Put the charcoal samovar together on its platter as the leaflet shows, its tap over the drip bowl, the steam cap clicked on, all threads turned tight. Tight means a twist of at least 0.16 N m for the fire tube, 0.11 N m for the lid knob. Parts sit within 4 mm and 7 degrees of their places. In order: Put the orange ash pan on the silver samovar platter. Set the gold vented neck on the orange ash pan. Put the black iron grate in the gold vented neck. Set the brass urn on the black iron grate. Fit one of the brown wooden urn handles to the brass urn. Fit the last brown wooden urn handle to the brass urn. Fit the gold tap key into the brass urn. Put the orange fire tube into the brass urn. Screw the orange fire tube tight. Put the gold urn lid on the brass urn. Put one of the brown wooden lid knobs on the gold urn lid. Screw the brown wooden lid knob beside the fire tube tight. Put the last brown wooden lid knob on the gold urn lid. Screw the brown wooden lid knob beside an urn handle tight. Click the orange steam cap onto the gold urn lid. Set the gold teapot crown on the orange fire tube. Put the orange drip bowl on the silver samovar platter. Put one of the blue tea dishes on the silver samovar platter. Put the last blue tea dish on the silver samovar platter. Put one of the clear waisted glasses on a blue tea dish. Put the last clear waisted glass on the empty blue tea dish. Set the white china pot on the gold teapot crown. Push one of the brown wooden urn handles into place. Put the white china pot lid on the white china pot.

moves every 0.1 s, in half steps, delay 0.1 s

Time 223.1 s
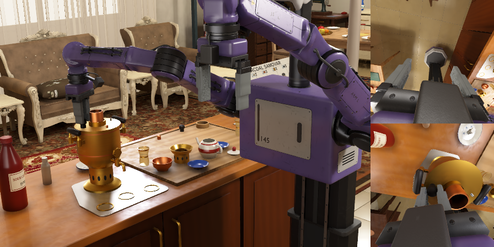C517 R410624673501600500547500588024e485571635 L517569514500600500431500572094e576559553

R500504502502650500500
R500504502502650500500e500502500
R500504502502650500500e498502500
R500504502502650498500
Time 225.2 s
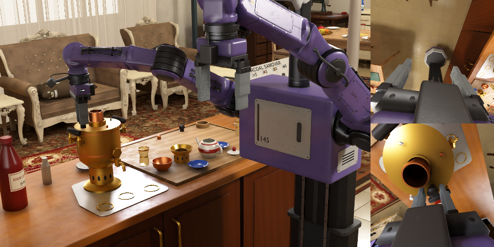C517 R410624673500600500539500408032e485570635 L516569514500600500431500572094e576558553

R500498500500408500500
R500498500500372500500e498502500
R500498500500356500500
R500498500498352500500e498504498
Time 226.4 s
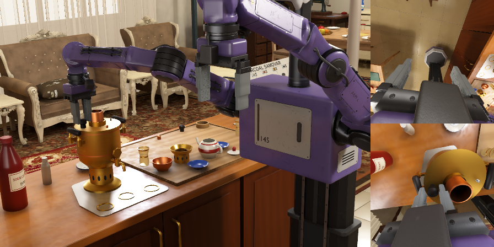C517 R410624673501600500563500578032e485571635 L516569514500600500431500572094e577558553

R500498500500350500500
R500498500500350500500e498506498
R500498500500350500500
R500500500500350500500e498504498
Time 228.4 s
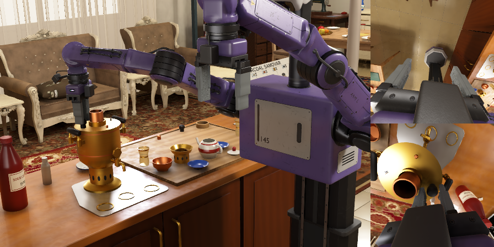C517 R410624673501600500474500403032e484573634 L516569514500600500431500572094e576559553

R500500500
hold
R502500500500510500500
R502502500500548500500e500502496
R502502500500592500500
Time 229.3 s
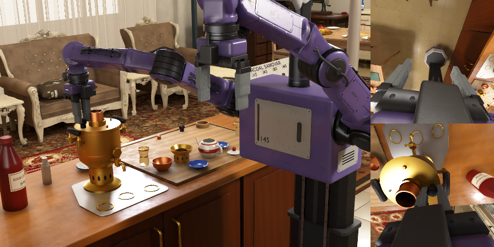C517 R410624673501600500427500432024e484573634 L516569514500600500431500572094e577558553

R500504500502650500500e500500500
R500504500500650500500
R500504500500650500500e500502500
R500504500500650500500
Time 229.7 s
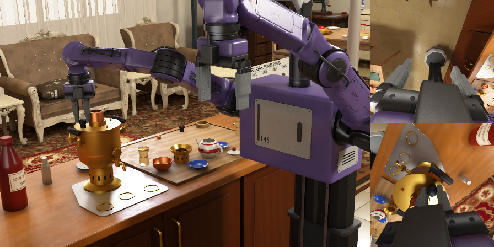C517 R410624673500600500400500505024e484572634 L517569514500600500431500572094e577558553

R500504500500650498500e498502500
R500504500500650498500
R500504500500652498500e498502500
R500504500502652498500
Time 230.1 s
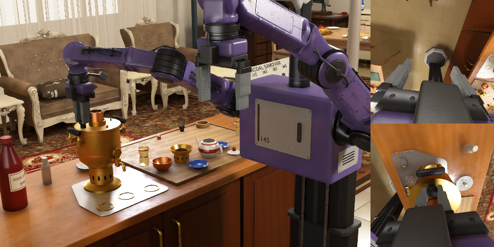C517 R410624673500600500434500575024e484572635 L517569514500600500431500572094e577558553

R500504500502650498500e500502500
R500504500502650498500
R500504500502650500500e500502498
R500504500502650500500
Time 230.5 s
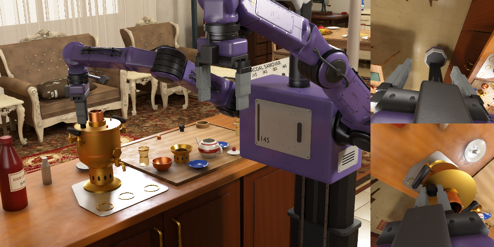C517 R410624673501600500508500600024e484571635 L517569514500600500431500572094e576558553

R500504500502650500500e500504496
R500504500502650500500
R500504502502652500500e498502498
R500504502502652500500
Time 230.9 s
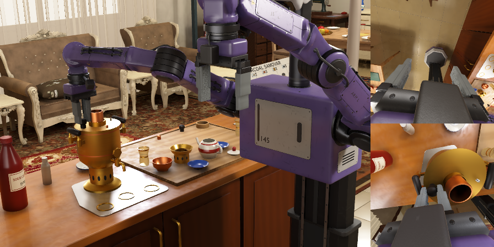C517 R410624673500600500577500564024e485571635 L517569514500600500431500572094e576558553

R500504502500650498500e498502500
R500504502500650498500
R500504502500650498500e498504500
R500504502502650498500
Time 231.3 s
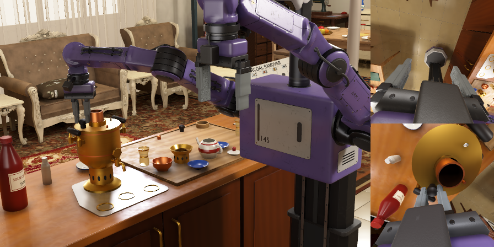C517 R410624673500600500599500489024e485571635 L517569514500600500431500572094e577558553

R500504502502650498500e498504500
R500504502500640498500
R500504502500602498500
hold
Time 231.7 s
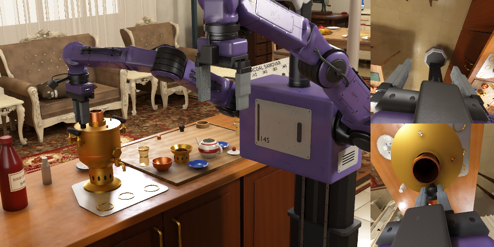C517 R410624673500600500562500421024e485571635 L517569514500600500431500572094e576558553

R500504500500524500500
hold
hold
R500500500
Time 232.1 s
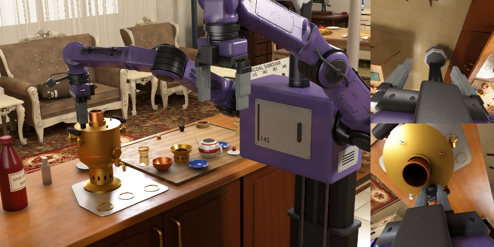C517 R410624673500600500539500408024e485570635 L517569514500600500431500572094e576558553

hold
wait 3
R500500500500500500510
R500500500500500500508
hold
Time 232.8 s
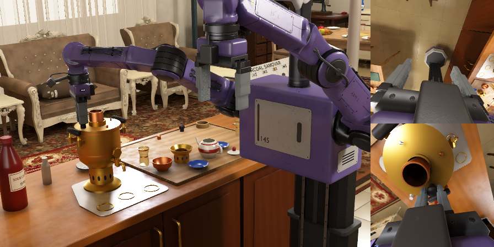C517 R410624673500600500539500408034e485570635 L516569514500600500431500572094e576558553

hold
R500500500500478500500
R502500500500438500500
R502500502500394500500e498500500
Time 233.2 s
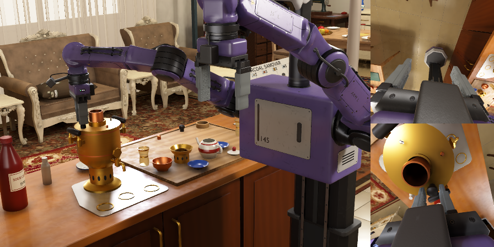C517 R410624673500600500543500410032e485570635 L516569514500600500431500572094e576558553

R502500502498366500500
R500498502498354500500e498504500
R500500500498352500500
R500500500500350500500e498504498
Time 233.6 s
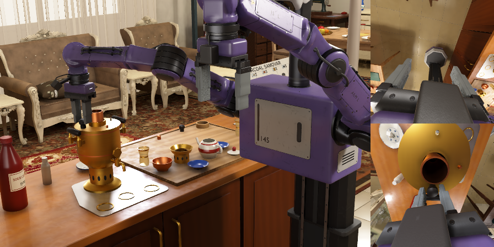C517 R410624673500600500590500457032e485570636 L517569514500600500431500572094e577558553

R500500500500350500500
R500500500500350500500e500502498
R500500500500350500500
R502500500500350500500e500502498
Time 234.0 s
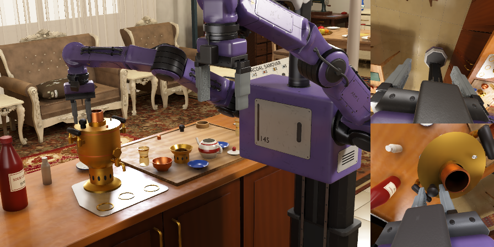C517 R410624673500600500594500535032e485570636 L516569514500600500431500572094e577558553

R500498500500350500500
R502498500498350500500e500502498
R500498500498350500500
R500500500498350500500e498504498
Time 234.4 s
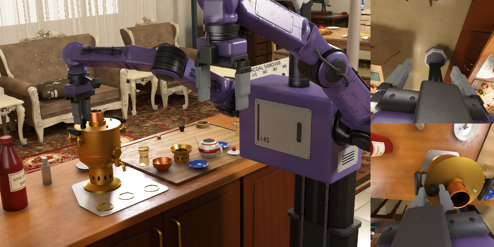C517 R410624673500600500540500591032e485570636 L516569514500600500431500572094e577558553

R500500500500350500500
R500500500500350500500e500504498
R502500500500350500500
R502500500500350500500e500502500
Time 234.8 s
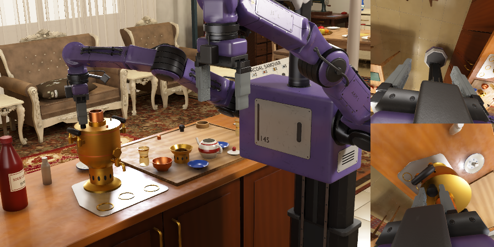C517 R410624673501600500462500593032e485570636 L516569514500600500431500572094e577558553

R500500500500350500500
R500500500498350500500e498504498
R500500500498348500500
R500500500498350500500e498504498
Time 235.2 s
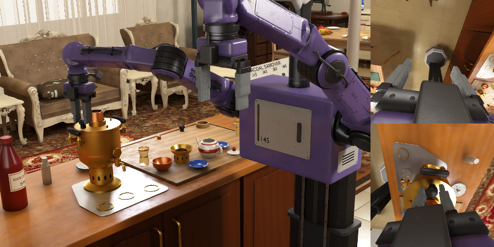C517 R410624673501600500407501538032e485570636 L516569514500600500431500572094e576559553

R500500500500350500500
R500500500500350500500e500502498
R500500500500350500500
R502500500498350500500e500502498
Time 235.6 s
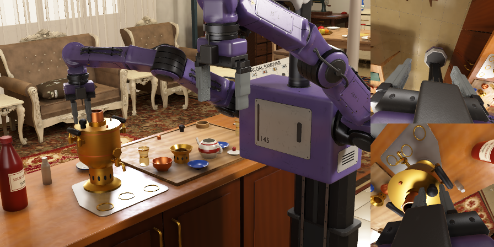C517 R410624673501600500409501459032e485570636 L516569514500600500431500572094e576558553

R502500500498350500500
R502500502498370500500e500504498
R500498500498412502500
R500498500500454500500
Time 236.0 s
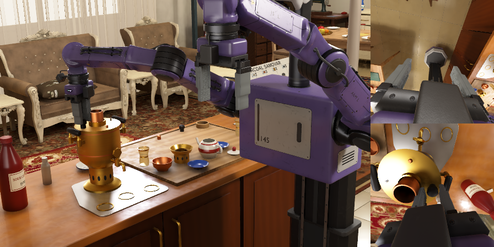C517 R410624673501600500462500407032e485570636 L516569514500600500431500572094e577558553

hold
R500500500500496500468
hold
hold
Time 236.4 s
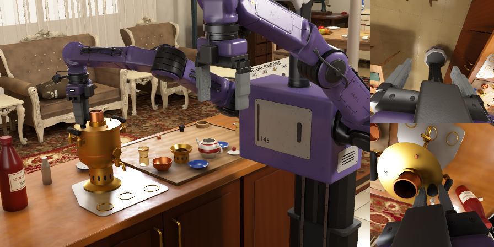C517 R410624673501600500474500403024e485571635 L516569514500600500431500572094e576558553

hold
R500502500500520500500
R500502500500562500500
R500502500500606500500e500502498
R500504500500636500500
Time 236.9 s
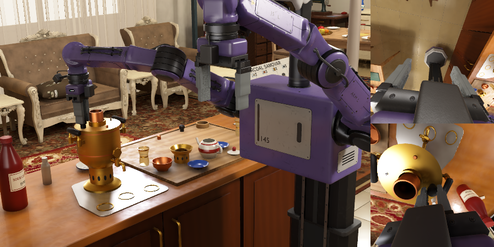C517 R410624673501600500466500406023e485570636 L517569514500600500431500572094e576558553

R500504500502650500500e500506496
R500506500502654500500
R500506500502654500500e500504496
R500506500502654500500
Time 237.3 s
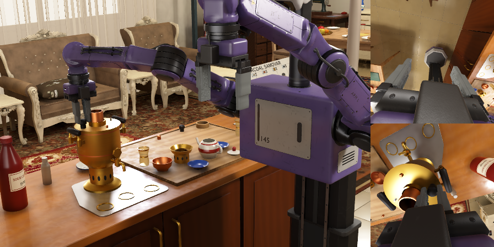C517 R410624673500600500411500454023e485570636 L517569514500600500431500572094e576559553

R500508500500654498500e498506496
R500508500500656498500e498504498
R500510500500656498500e498506498
R500510500500656498500e498504500
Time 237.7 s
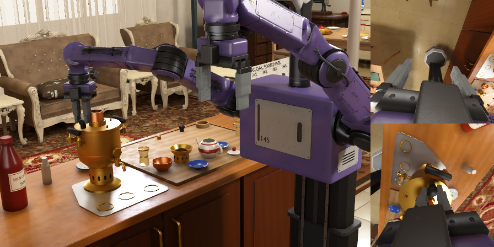C517 R410624673500600500406500533023e485571635 L517569514500600500431500572094e577558553

R500510500500654498500e498504500
R500510500500654498500e498502500
R500510500500654498500e498502500
R500510500500656498500e498502500
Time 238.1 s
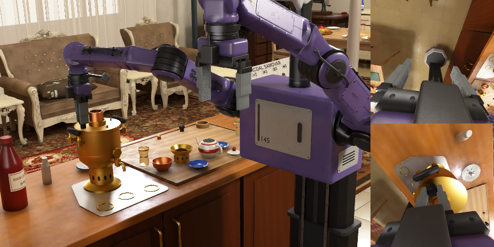C517 R410624673500600500460500592023e485571635 L517569514500600500431500572094e576558553

R500510500500656498500e498502500
R500510500500654498500e498502500
R500510502500654498500e498502500
R500510502500654498500e498504498
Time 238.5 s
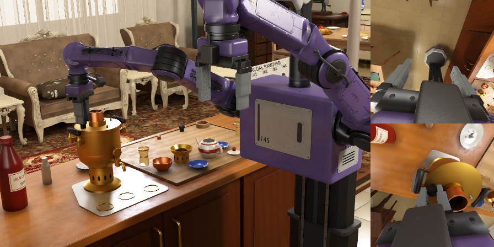C517 R410624673500600500540500592023e485571635 L517569514500600500431500572094e576558553

R500510502500656498500e498504498
R500510502500656498500e498504498
R500510500500634498500e500502498
R500510500500592498500
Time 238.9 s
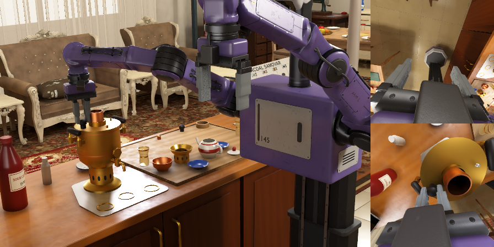C517 R410624673500600500594500533023e485571635 L517569514500600500431500572094e577558553

hold
hold
hold
hold
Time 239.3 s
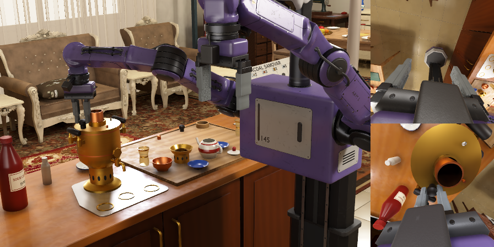C517 R410624673500600500600500494023e485570635 L517569514500600500431500572094e577558553

R500510500500530498500
R500510502500554498500
R500510502500556498500
R500510502500538498500
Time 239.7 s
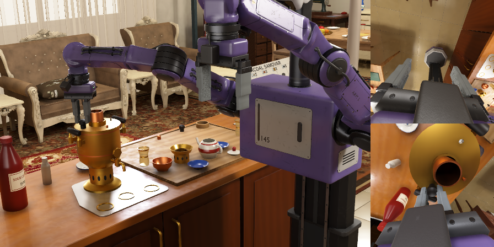C517 R410624673500600500599500483023e485570636 L517569514500600500431500572094e577558553

hold
hold
hold
hold
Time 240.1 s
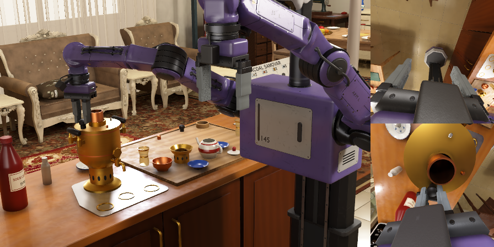C517 R410624673500600500595500468023e485570636 L517569514500600500431500572094e577558553

R500506500
R500502500500502498510
R500500500500500498509e498506498
hold
hold
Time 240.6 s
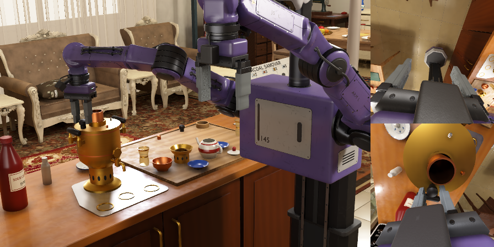C517 R410625673501600500594499467032e485570636 L517569514500600500431500572094e577558553

R500494500
R502478500
R500458502
R503436508
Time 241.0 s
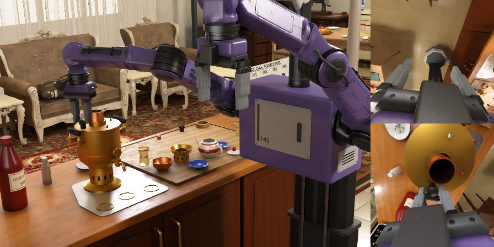C517 R410624673501600500595499468032e485570636 L517569514500600500431500572094e577558553

R506428520500496500506
R516442547500490500500e502476528
R522464577500480500500
R532486608500474500500
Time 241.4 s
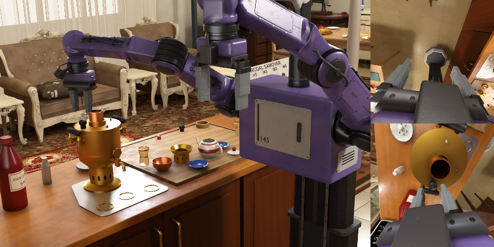C517 R411614675501600500595499469038e486565640 L516569514500600500431500572094e577558553

R538498631500468500500e483490539
R541502645500464500500e479492546
R544504651500462500500e474496554
R544504651502462500500
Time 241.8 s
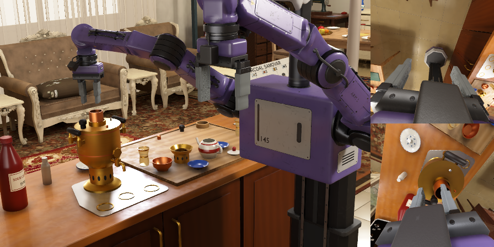C517 R416612693501600499599499484038e484564645 L516569514500600500431500572094e576558553

R546504651502462500500
R546504651502462500500e476496580
R546504651500462500500e477498588
R546506651500462500500e477504594
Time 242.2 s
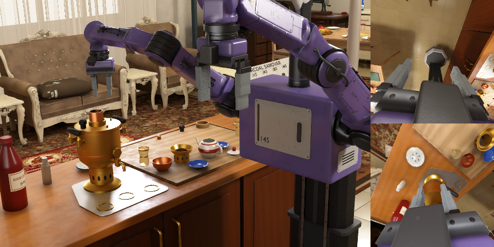C517 R422613717501600500600499505038e480562656 L516569514500600500431500572094e577558553

R544510651500462500500e482506600
R544518649502462500500e484512604
R543526647502462502500e486518605
R543540645502462502500e488526607
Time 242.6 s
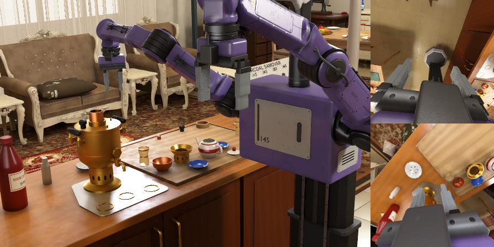C517 R429614740501600499597499525038e477563672 L516569514500600500431500572094e577558553

R541554639502464502500e490534607
R538572631502466500500e490544603
R536588624502470500500
R530606608502472500500
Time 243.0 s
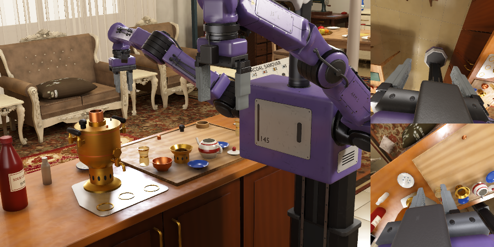C517 R436621762500600500590500543038e475567688 L517569514500600500431500572094e576558553

R527620594500476500500
R522632577500480502500
R517640561500484502500e490572555
R513644545502490502500
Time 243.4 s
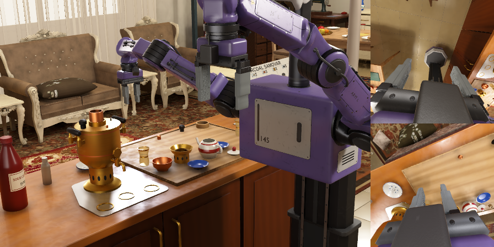C517 R440638778501600499583500556038e474577702 L516569514500600500431500572094e576558553

R508642531502492500500
R506624520
R503600512
R502570506
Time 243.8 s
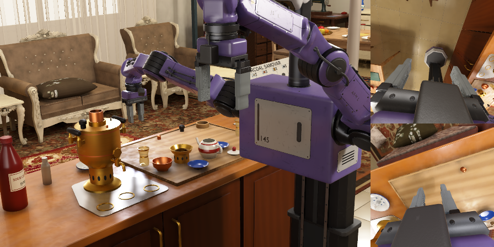C517 R442660784501600500580500560038e473587709 L516569514500600500431500572094e577558553

R502546502
R502524500
hold
hold
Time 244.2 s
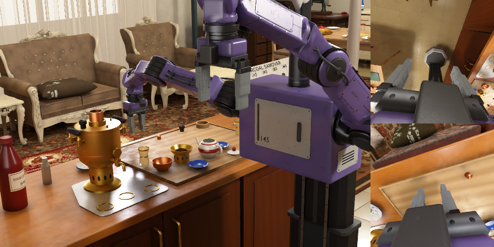C517 R442670785501600500580499560038e473591711 L516569514500600500431500572094e577558553

hold
hold
B497500500
B488500500
R500500500 B474500500
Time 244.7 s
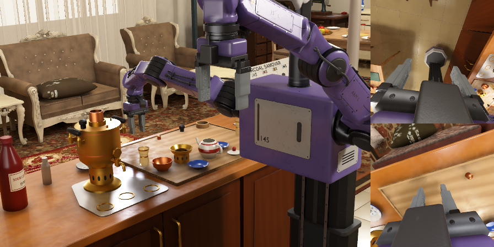C517 R442670785501600500580499560038e473591711 L516569514500600500431500572094e577558554

B459500501
B447500501
B438500501
B433500500
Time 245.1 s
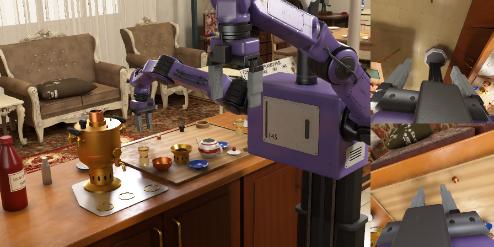C517 R452670794501600500580499560038e483591720 L526570523500600500431500572094e587558563

B431500501
B433500501
B439500501
B447500501
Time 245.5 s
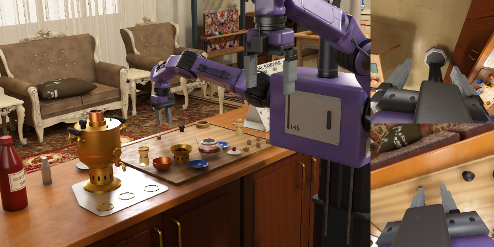C517 R471670813501600500580499560038e502591739 L547569542500600500431500572094e607558582

B458500500
B470500500
B485500500
hold
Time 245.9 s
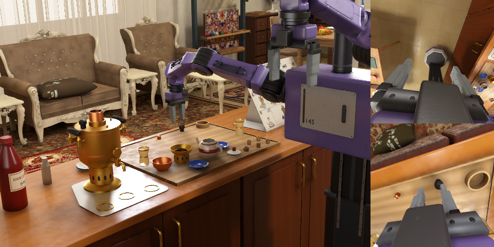C517 R485670826500600500580500560038e515591751 L560569555500600499431500572094e619558594

hold
hold
hold
hold
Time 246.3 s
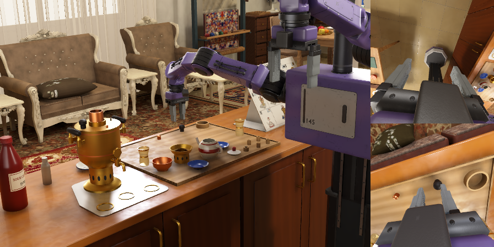C517 R484670825501600500580499561038e516591751 L560570555500600500431500572094e620558595

hold
hold
hold
hold
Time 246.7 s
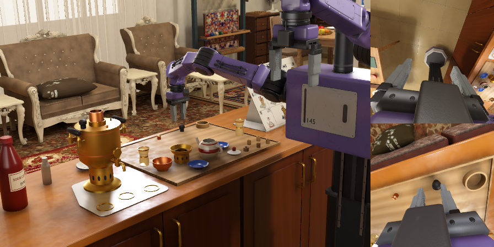C517 R485670826501600500580500561038e516591752 L560569556500600500431500572094e620558595

hold
hold
R512512503
R521524506
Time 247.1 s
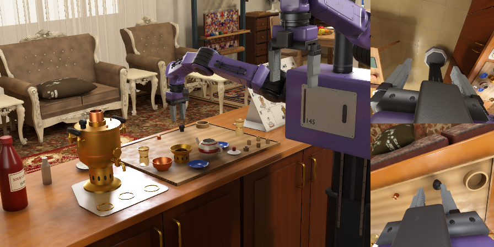C517 R485670826501600500580499561038e516591752 L560569555500600500431500572094e620558595

R525538506
R521544506
R512540503
R506532504
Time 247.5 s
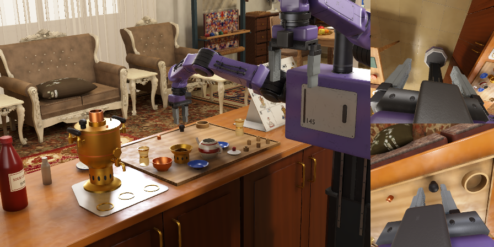C517 R488675827501600500580500561038e516593753 L560569555500600500431500572094e620558595

R502520500
hold
hold
R500500500500500500462
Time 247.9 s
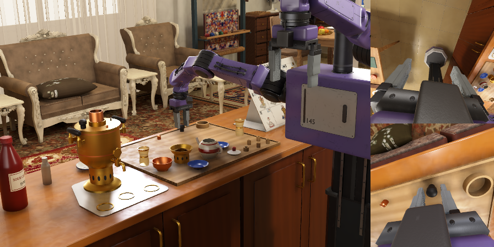C517 R488679827501600500580499561038e516594754 L560569555500600500431500572094e620558595

hold
hold
hold
hold
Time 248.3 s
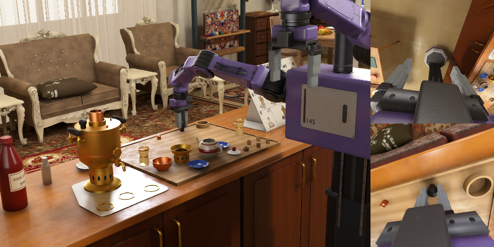C517 R488679827501600500580499561024e516595754 L560569555500600500431500572094e620558595

hold
R502480500
R502460498
R499440488500496500500
R496430474500490500500
R490430449500478500500
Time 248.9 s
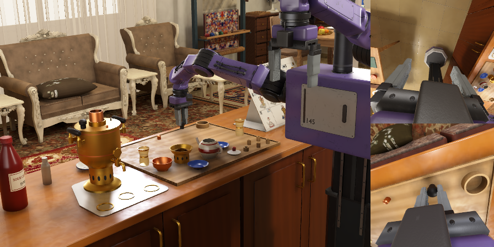C517 R488675827501600500579500561024e516592752 L560569555500600500431500572094e620558595

R484432425500468500500
R481434403500458500500
R478434391500454500500e486436397
R477432385500452498500
